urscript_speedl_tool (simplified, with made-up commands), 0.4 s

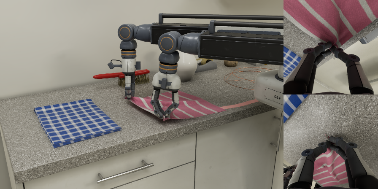R -61 437 1193, -2 99 -10, 6 10 99, 0, tips 0 -8 146, 12 4 148, -12 4 147. L 64 437 1004, -9 100 2, 94 9 -32, 0, tips 0 8 146, 12 -5 147, -12 -5 147. Camera 1390, -1 35 94, 100 3 0

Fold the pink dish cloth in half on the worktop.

right: speedl(in_tool([0.059, -0.008, -0.067, 0.35, 0.11, -0.16]), a=5)
right: rq_move(255)
right: set_thumb([0.000, 0.000, 0.000])
right: set_index([0.000, 0.000, 0.000])
right: set_middle([0.000, 0.000, 0.000])
left: speedl(in_tool([-0.044, -0.066, -0.052, 0.32, -0.06, 0.39]), a=5)
left: rq_move(255)
left: set_thumb([0.000, 0.000, 0.000])
left: set_index([0.000, 0.000, 0.000])
left: set_middle([0.000, 0.000, 0.000])
